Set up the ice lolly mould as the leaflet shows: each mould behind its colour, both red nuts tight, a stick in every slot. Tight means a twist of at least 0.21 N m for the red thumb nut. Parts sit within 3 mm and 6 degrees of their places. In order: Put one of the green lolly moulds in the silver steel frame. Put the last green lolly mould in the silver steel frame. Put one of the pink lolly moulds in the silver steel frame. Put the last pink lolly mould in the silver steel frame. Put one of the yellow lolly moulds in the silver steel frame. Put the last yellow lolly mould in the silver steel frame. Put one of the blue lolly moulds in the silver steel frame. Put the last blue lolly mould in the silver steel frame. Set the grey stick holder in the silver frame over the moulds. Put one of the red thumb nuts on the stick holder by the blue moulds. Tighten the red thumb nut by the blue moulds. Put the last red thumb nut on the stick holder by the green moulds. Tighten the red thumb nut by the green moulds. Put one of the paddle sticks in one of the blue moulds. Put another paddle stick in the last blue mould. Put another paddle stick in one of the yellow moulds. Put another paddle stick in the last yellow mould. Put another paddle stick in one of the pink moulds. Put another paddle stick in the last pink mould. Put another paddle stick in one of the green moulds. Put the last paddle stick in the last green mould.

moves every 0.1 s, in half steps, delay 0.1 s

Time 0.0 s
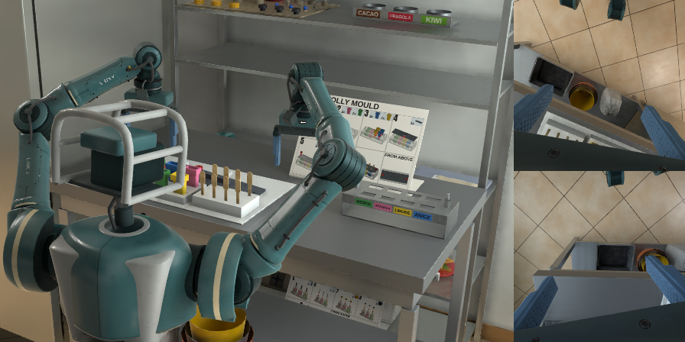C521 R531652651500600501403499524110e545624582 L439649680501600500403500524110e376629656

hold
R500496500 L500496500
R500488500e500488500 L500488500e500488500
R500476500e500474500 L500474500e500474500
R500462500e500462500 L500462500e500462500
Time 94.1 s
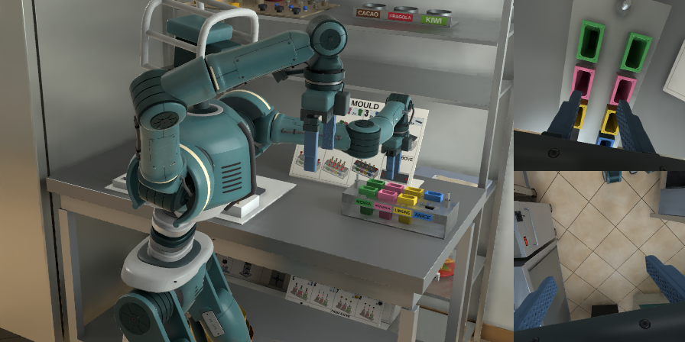C521 R532610554501600500532499595110e463583547 L603697754500600501549499587044e571646687

L384502524
L387502523
L387504523
L387504523
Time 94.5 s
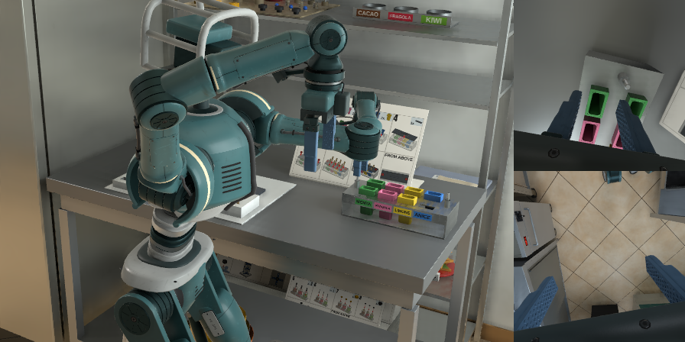C521 R532610554501600500532499595110e463583547 L579697759500600500549500587044e570646684

L386502525
L386500525
L389502524
L389502524e507512560
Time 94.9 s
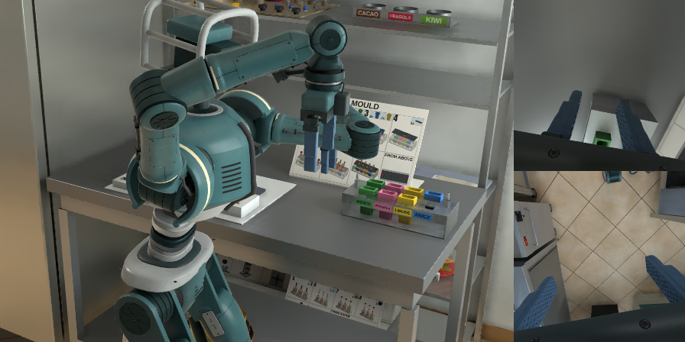C521 R532610554501600500532499595110e463583547 L555697764500600500549500587044e571647689

L389500524
L389500524
L390502522
L389502524
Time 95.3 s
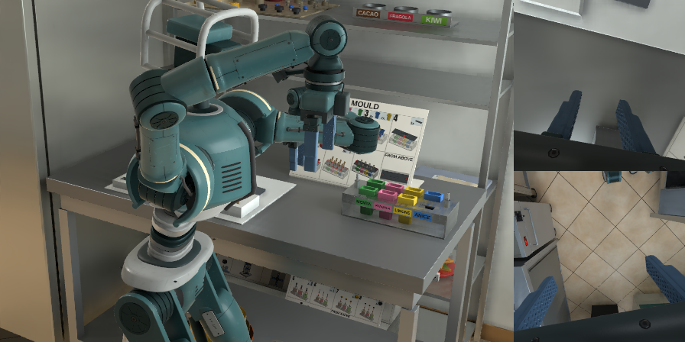C521 R532610554501600500532499595110e463583547 L532697769499600500549500587044e573649704

L389500524
L389500524e477506612
L390500522502500501500
L390500522
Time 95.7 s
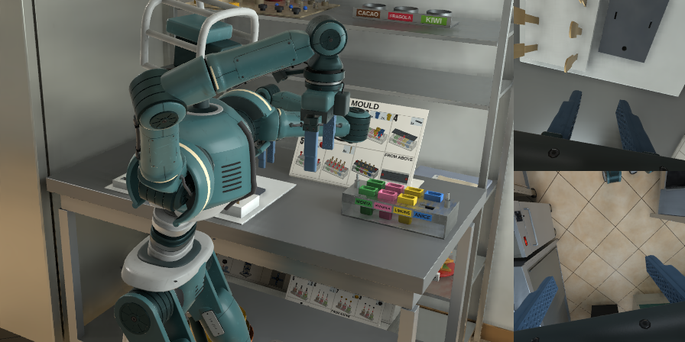C521 R532610554501600501532499595110e463583547 L508697774499600500549501587044e570649726

L389500524
L389500524
L387500523
L387500523
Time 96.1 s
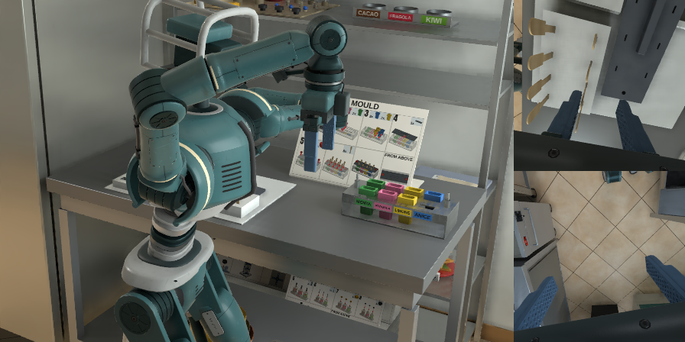C521 R532610554501600501532499595110e462583547 L482697779499600500549500587044e554647756

L389500524
L390502522
L388500521
L390500522
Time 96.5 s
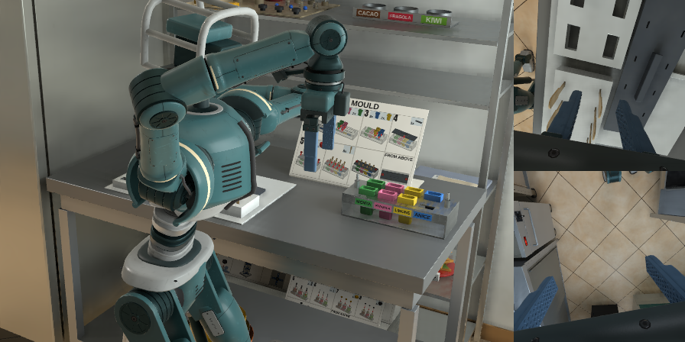C521 R532610554501600501532499595110e462583547 L462697783499600500549501587044e539645769

L389500524
L389500524
L390500522
L392502523
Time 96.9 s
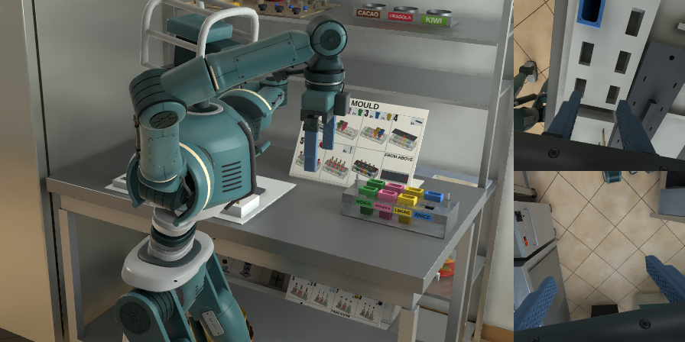C521 R532610554501600501532499595110e463583547 L438697788499600500549501587044e516642780

L394502522
L407506520
L427512514e429494497
L459518510e456496498
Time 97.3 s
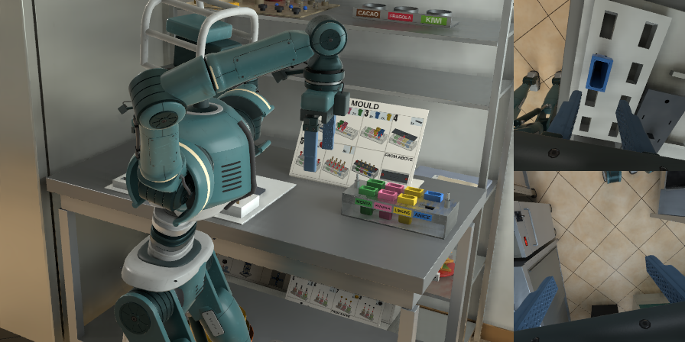C521 R532610554501600501532499595110e463583547 L417698792499600500549501587044e494641782

L483520507
L498514504
hold
hold
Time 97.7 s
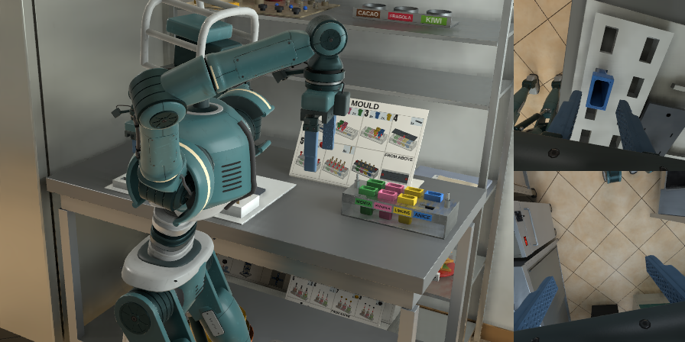C521 R532610554501600500532499595110e462583547 L413701793499600500549501587044e488640782

L500500500
L500502500
L500512500
L501524498
L501538498
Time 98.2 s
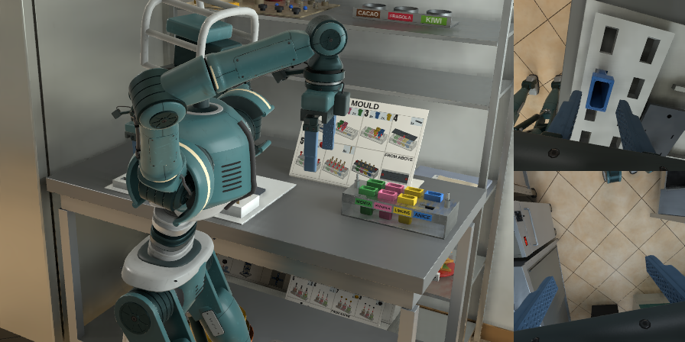C521 R532610554501600500532499595110e462583547 L413703793499600500549501587044e488641782

L500544500
L502536501
L500522500
L500510500
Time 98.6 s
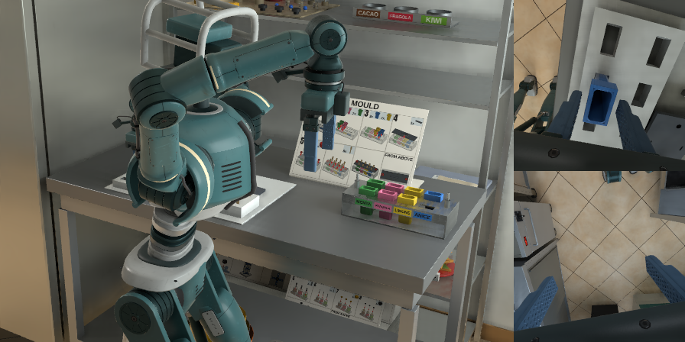C521 R532610554501600500532499595110e462583547 L414711793499600500549500587044e487643782

hold
hold
L500500500500500500479
hold
hold
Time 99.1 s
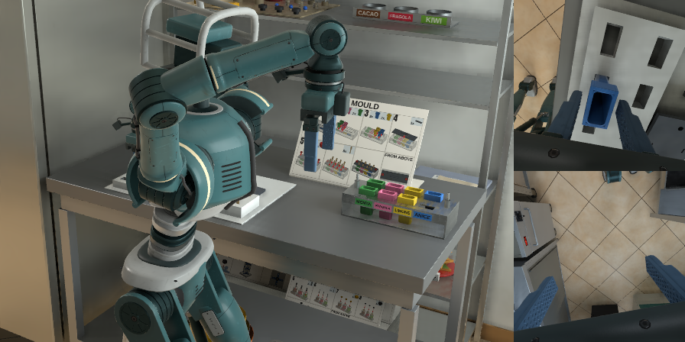C521 R532610554501600500532499595110e462583547 L414711793499600500549500587034e487643782

hold
hold
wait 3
L500484500
L500462500
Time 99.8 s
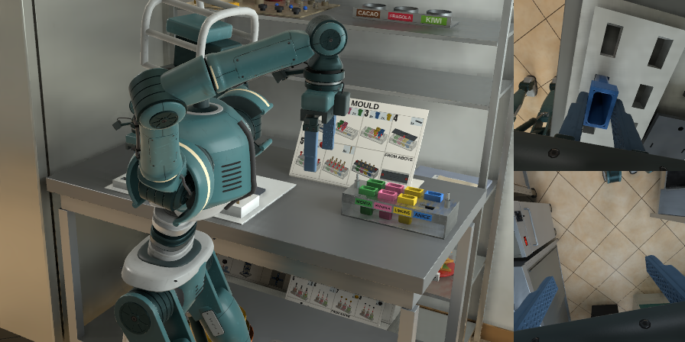C521 R532610554501600500532499595110e462583547 L414711793499600500549500587029e487643782

L504428500
L513406497
L529398492
L550404485
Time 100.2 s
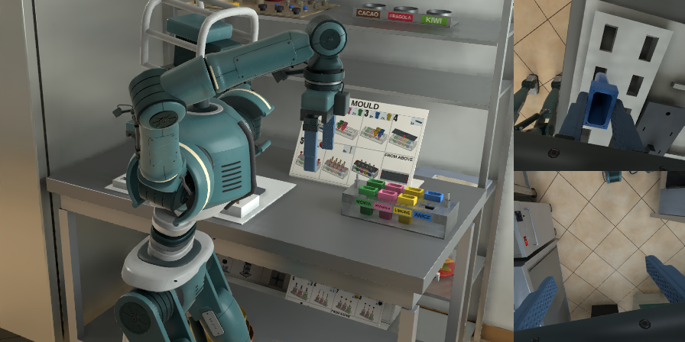C521 R532610554501600500532499595110e462583547 L415698793498600500549501587029e490640782

L575424480
L596450475
L607476472
L610492469
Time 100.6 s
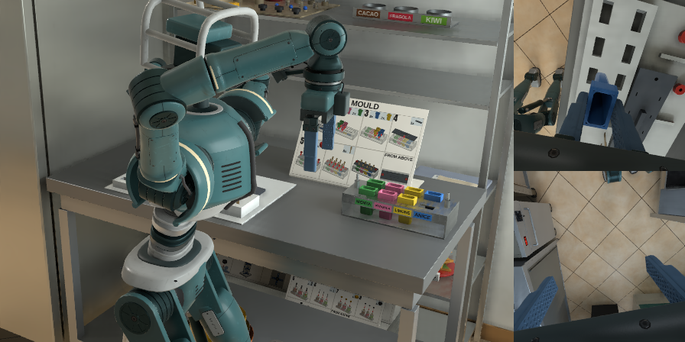C521 R532610554501600500532499595110e462583547 L429682789498600501548500587029e504638782

L613498468
L613500468
L613502468
L613502468
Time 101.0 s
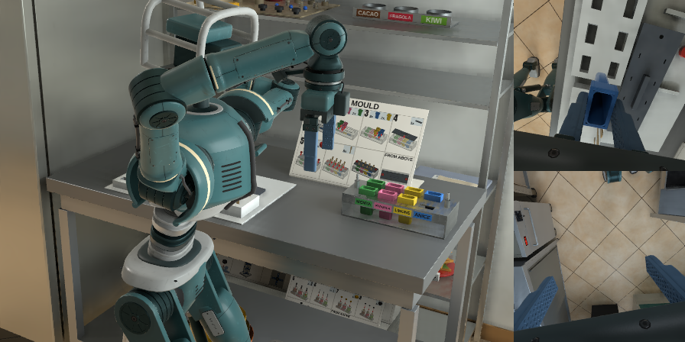C521 R532610554501600500532499595110e462583547 L452681782498600501548500587029e526643776

L613502468
L613502468e605506419
L613500468e602482406
L613500468e600460389
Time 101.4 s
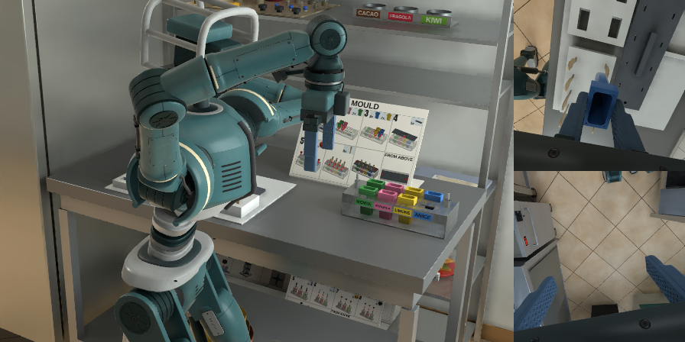C521 R532610554501600500532499595110e462582547 L476681776498600500548501587029e547648762

Re502500501 L613500468e590452373
L613498468498500499500e575450363
L611500467e558452357
L610498469e543468356
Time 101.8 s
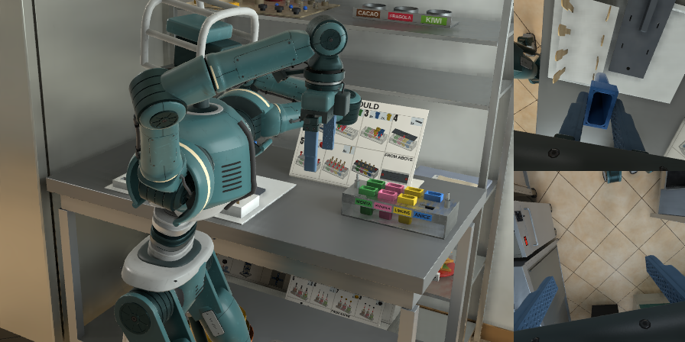C521 R532610554501600500532499595110e463583547 L500681769499600500548500587029e566639736

L610498469e529494360
L611500467e513494365
L610500469e501488375
L612498470e493496386
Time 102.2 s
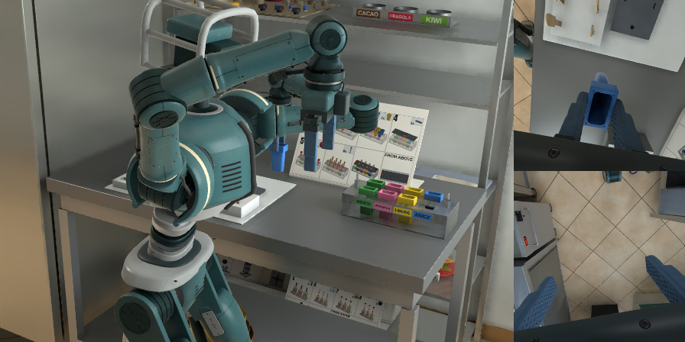C521 R532610554501600500532499595110e462583547 L523681762498600500548500587029e573636707

L612500470e488514406
L612502470e485514416
L610500469e479486426
L610498469e479480440
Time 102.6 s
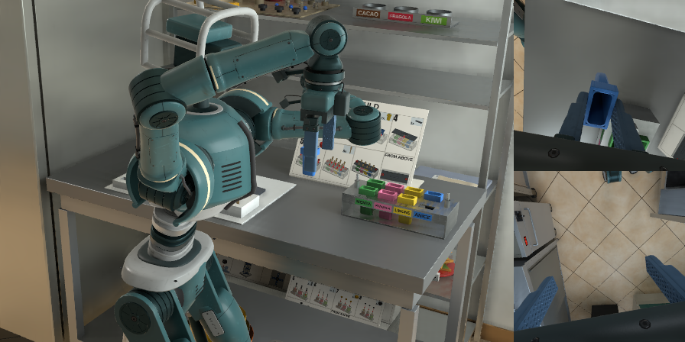C521 R532610554501600500532499595110e462583547 L546681756499600501549500587029e571637685

L610498469e483494458
L612500470
L612500470
L610500469
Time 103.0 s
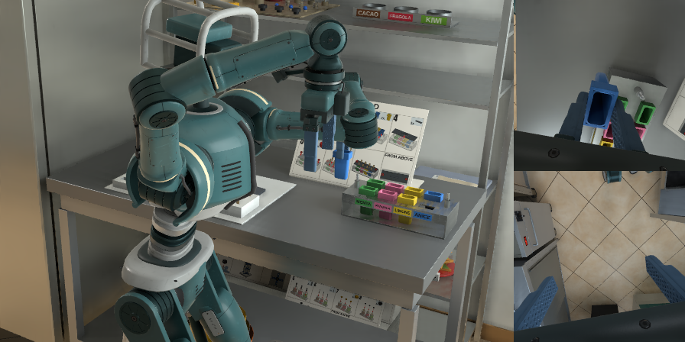C521 R532610554501600500532499595110e462582547 L570681750499600501549500587029e567635675

L610500469
L612500470
L611500472
L611500472
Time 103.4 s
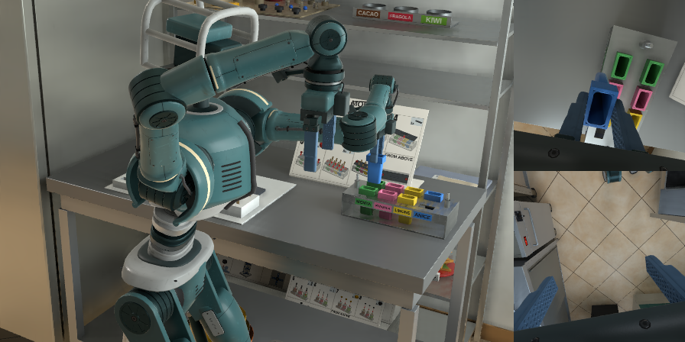C521 R532610554501600500532499595110e462582547 L593681743499600501549500587029e566637673

L609498472
L608498474
L597500478
L579502482
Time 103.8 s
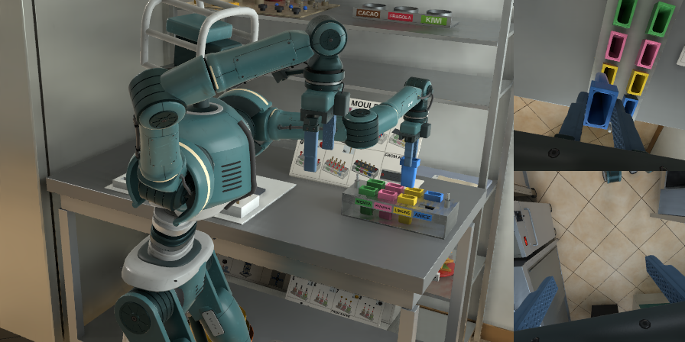C521 R532610554501600500532499595110e462582547 L616681736499600501549500587029e569636679

L550508490
L526514498
L508512502500500500500
hold
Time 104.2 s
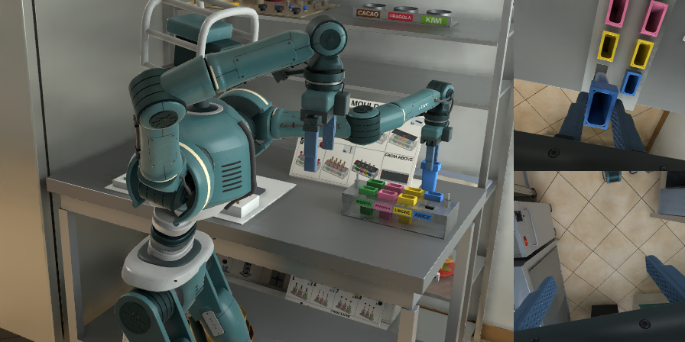C521 R532610554501600500532499595110e462582547 L628683733500600501549500587029e570636685

hold
hold
hold
L501514503
L501530503
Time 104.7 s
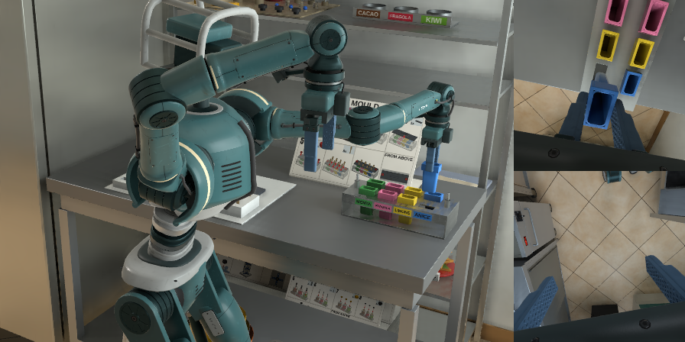C521 R532610554501600500532499595110e462582547 L628683733500600501549500587029e571636686

L500554500
L500572500
L500584500
L499584502
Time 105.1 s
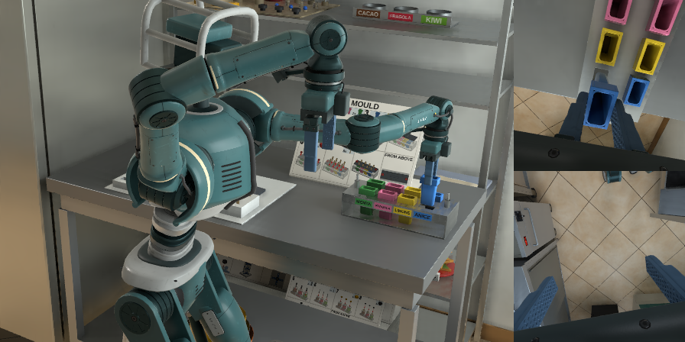C521 R532610554501600500532499595110e462582547 L628698733499600501549500587029e571644685

L500572500
L500556500
L500538500
L500522500
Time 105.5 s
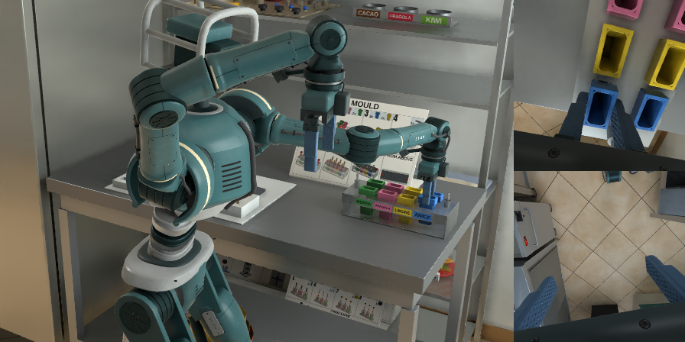C521 R532610554501600500532499595110e462582547 L628710733499600501549500587029e570649686

L502510501
L499506502500500500514
L499504502500500500513
hold
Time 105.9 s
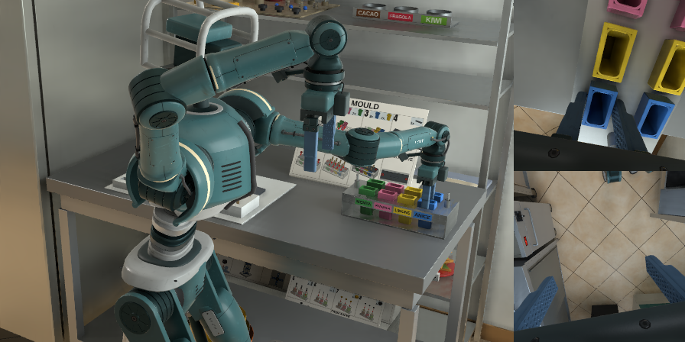C521 R532610554501600500532499595110e462582547 L628712734499600501548500587037e570651686

hold
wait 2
L500484500
L497464501
L484438505500504500500
